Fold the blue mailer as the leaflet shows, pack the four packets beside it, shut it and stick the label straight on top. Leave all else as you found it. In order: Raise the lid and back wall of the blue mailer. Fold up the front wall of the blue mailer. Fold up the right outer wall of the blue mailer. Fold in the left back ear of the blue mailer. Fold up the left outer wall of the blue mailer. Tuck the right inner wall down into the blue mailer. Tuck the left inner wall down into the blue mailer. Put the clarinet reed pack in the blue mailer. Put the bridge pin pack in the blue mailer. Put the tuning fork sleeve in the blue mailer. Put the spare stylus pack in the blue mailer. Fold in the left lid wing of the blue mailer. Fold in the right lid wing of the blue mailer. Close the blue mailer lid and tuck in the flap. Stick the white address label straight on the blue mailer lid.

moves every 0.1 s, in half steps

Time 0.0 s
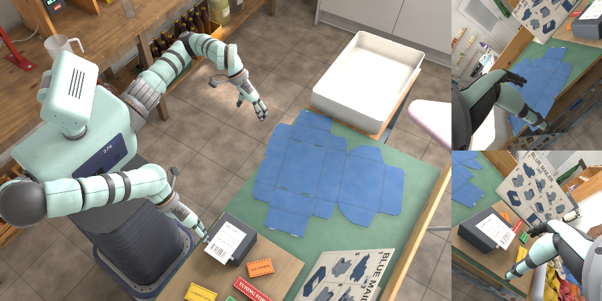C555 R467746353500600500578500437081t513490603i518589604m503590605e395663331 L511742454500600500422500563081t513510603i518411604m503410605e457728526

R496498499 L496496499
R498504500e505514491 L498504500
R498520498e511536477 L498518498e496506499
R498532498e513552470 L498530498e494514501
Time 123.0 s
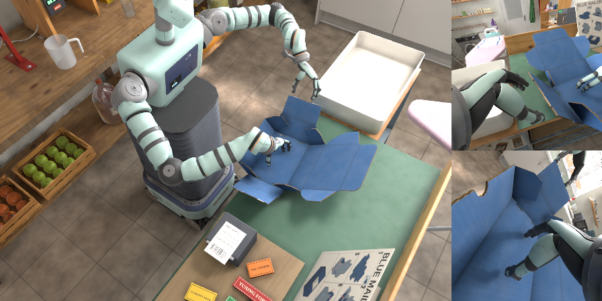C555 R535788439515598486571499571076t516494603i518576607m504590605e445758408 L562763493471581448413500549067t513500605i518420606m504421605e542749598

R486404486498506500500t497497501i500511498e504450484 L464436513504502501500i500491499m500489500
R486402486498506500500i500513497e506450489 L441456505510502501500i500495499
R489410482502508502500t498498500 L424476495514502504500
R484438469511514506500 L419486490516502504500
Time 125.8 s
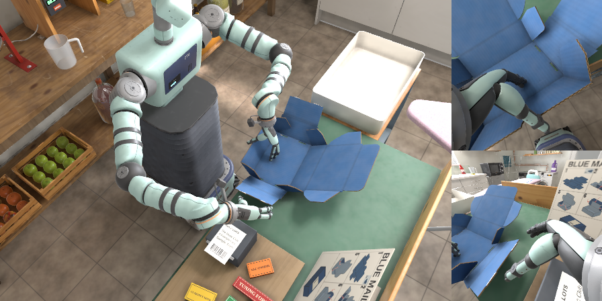C555 R512764378523571566591508459081t513490603i518589604m504590605e418744394 L520787445448585491422456544081t513513602i518411604m505415604e543751531

R508584503 Lm497494501
R503554509 Lt499496501m497492501
R499516506 Lm497490501
Lm497489501
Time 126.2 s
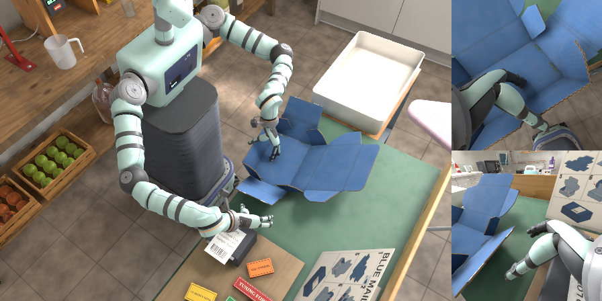C555 R513776378524570567590509458081t513490603i518589604m504590605e418750395 L520787445446584492423454544081t513511603i518411604m504415605e543750531

Lm497489500
Lm497488500
Lm497487500
Lm497486499
Lm497485498
Lt500499500m497484498
hold
Lm497483497
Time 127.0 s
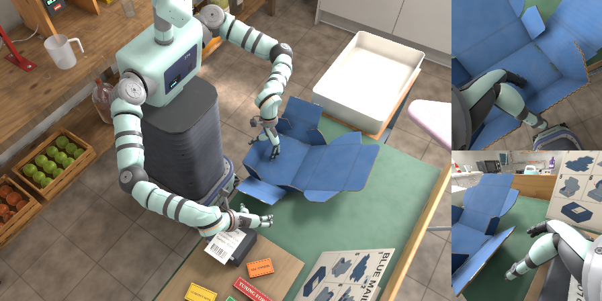C555 R513776378524570567590509458081t513490603i518589604m504590605e418750395 L520787445446584491422455544081t513509603i518411604m504414606e543750531

Lm497482497
Lt500502500m497481496
hold
Lm497480496
Lm497480495
R504500503 L498516502m497479495
R522506517
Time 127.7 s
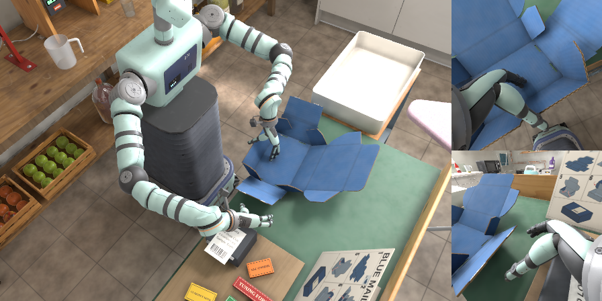C555 R513776379524570567590509458081t513490603i518589604m504590605e418750395 L520787445446584492422455544081t512511603i518411604m504413606e543750531

R537512534 Lt501499500m497478494
R542508545
R537500550 Lm497477494
R533492551
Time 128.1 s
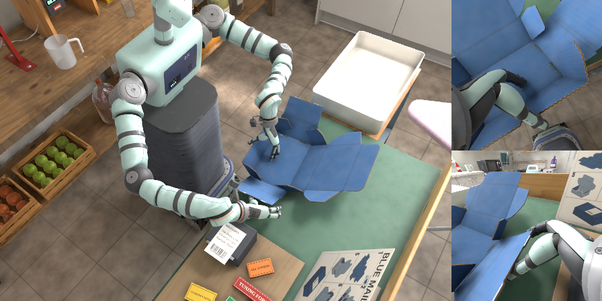C555 R521778388524570567590509458081t513490603i518589604m504590605e422752396 L520787445446584492423454544081t513510603i518411604m504413605e543750531

R533488551 Lt500501500m496476493
R533496551 Lm496475493
R533508549502498500500
R534522540508492503500
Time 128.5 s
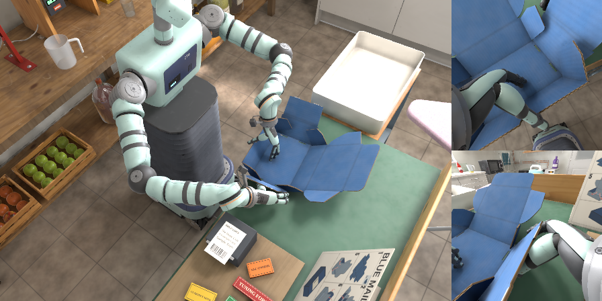C555 R528778399524570567591509459081t512489603i518589604m504590605e425752397 L520786445446584492423454544081t513511603i518411604m503413605e543750531

R539530526513486508500
R542534516519484511500 Lm497475492
R542534514523482511500t501500500
R540528516523484510500
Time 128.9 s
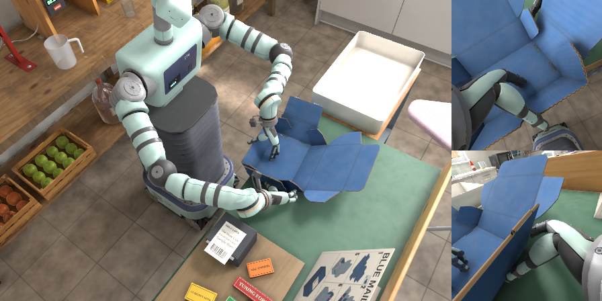C555 R535785404510561578594520472081t512489603i517589604m504590605e442754405 L520786445446584492422455544081t513511603i518411604m503412605e543750531

R535524521521486507500
R523514522514490504500 Lm498475492
Ri501499500m502497501 Lm499475492
Rm503495502
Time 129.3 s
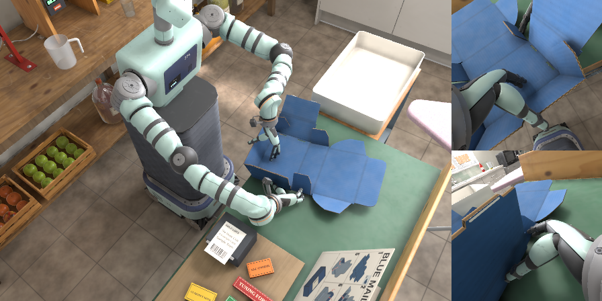C555 R540788406503553585595526480081t512489603i518590604m501594604e456751413 L520786445446584492422455543081t513511603i518411604m502411605e543750531

Rm503494502 Lm500475492
Rt502501501m503493502
Rm504492502
Lt501492501m500481495
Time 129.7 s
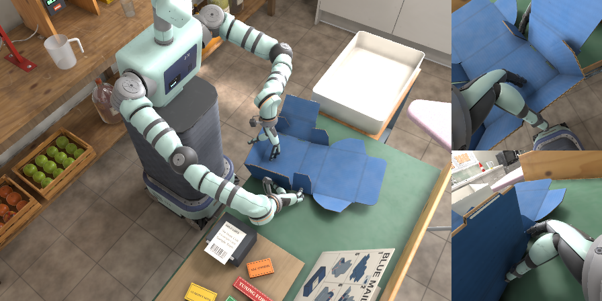C555 R540788406504553585595526480081t513490603i518589604m502592605e456751413 L520786445447584492422455543081t513511603i518411604m502411605e543750531

Ri500498500m504492501 Lt502488502m500485497
Ri500497501m504492502 Lt502483502
Ri499496501m504492502 Lt503478501m500485497
Ri499495502 Lt503472499
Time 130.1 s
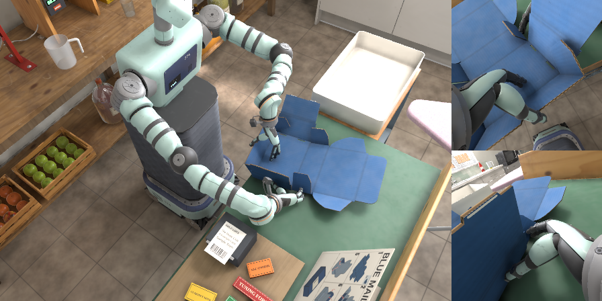C555 R540788406504553585595526480081t513490603i518587604m503591605e456751413 L520786445446584492422455543076t515500605i518411604m502411604e543750531

Ri499494502m503492502 Lt503472498
Ri499494502 Lt502472496
R501502508 Lt502475493
Rt500500499 Lt501486495m500488498
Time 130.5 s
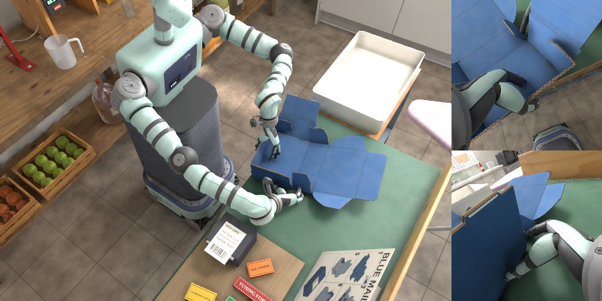C555 R540788406504553585595526480081t513490603i517581606m504588606e456751413 L520787445446584492422455543048t518471602i518411604m502411604e543750531

Ri500498500 Lt499500500
Ri500499500
Rt502500500m502496500 Lt496519505
Rt503501501i500501500 Lt495527503
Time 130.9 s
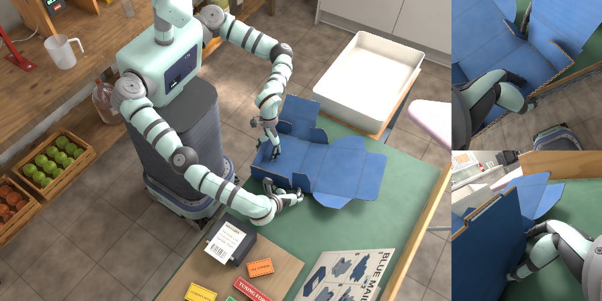C555 R540788406504553585595526480081t513490602i517580606m504588606e456751413 L520787445447584492422455543049t517473603i518411604m503412604e543750531

Rt502502501m501497500 Lt495528502m500489499
Rt501503501 Lt496522499
Rt500503501i500502499 Lt500501500
Rt500503501m501498501 Lt502488500
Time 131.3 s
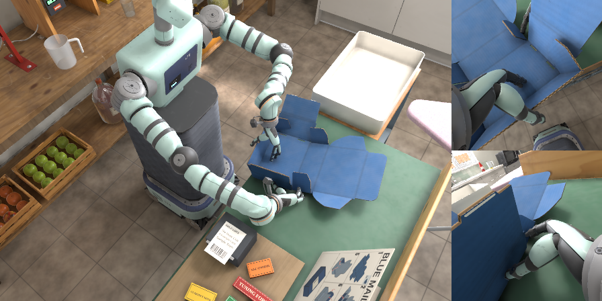C555 R540788406503553585595526480080t514491603i517580606m504588605e456751413 L521787445446584492422455543076t513500604i518411604m503413604e543750531

R492488511503500496500i500502499 L493514503499502506500t503483500
R481472517505500491500t500503500 L493516503498502500500t503479499
R469468520508502485500i501501500m501498501 L493518503496502497500t503476497
R460474524511502481500i501500500e422534468 L493518503496500497500t503477496
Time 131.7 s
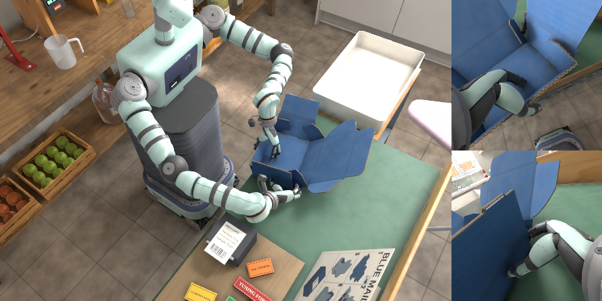C555 R537784408508550586596520479079t513495604i517581606m502591605e445756407 L520787445450586490421459545055t516479604i518411604m503413604e543751532

R468482522509500483500t501499499m503495501 L493518503497500495500
R484492514 L495518503495502495500t501499500
Rt502500500i500495502m504490502 L497520506494502497500t499517503
Ri500493502m504488502 L495520505496502497500
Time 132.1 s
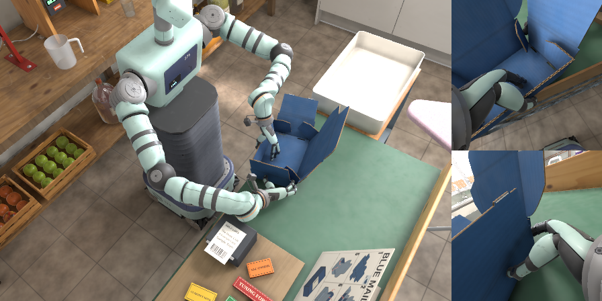C555 R533781410513547587597514478081t513494603i518586604m502596604e437759404 L520788445457589485417468547045t517472603i518411604m503416604e544752534

Ri500491502m504487502 L495518503498500498500t497522502
Rm504486502 Lt497519500
R496500512i499490502m503486502 Lt497513499
Rm503486503 Lt500499500
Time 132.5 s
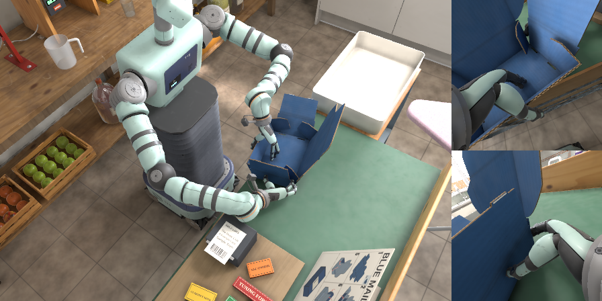C555 R533781410513547588597514478081t514494603i519584605m503593604e437759404 L520789445461590483416472547069t514495605i518411604m504417604e544752534

Ri498490502m503485503 Lt501491500m499491500
Lt502487500
Rm503485502 Lt501493500
Lt502488500
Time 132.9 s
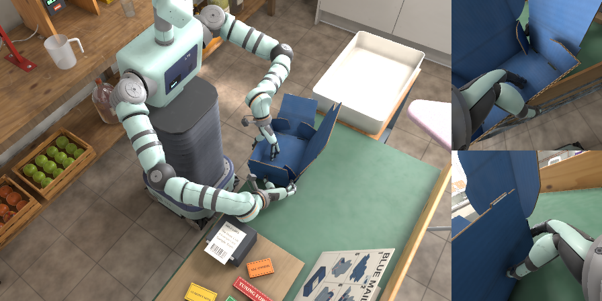C555 R533781409513547587597514478080t514494603i518582606m504590605e437759404 L520789445461590483416472547059t515486605i518411604m504418603e544752534

Lt501486501
Rm503487502 Lt503477495
Lt503476493
Lt502476491
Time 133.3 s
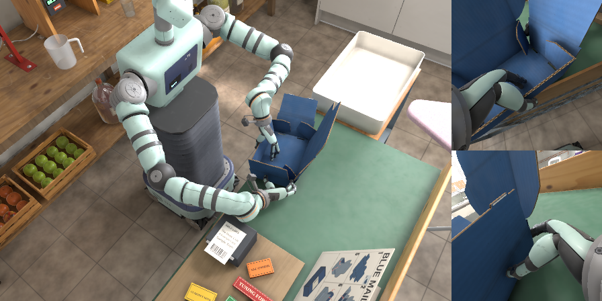C555 R533781410513547587597514478079t514494603i518581606m504590605e437759404 L520789445460590483416472547039t517467602i518411604m504418603e544752534

Lt502479490
Rt500501500m502487502 Lt501479489
Lt501480489
Lt501480489
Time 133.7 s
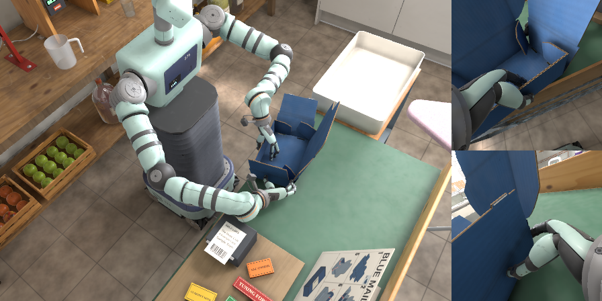C555 R533781410513547587597514478079t513494603i517582606m503590605e437759404 L519789445461590483416472547032t516458600i518411604m503416602e543752534

Rt501500500m503486502
hold
Rm503486501
hold
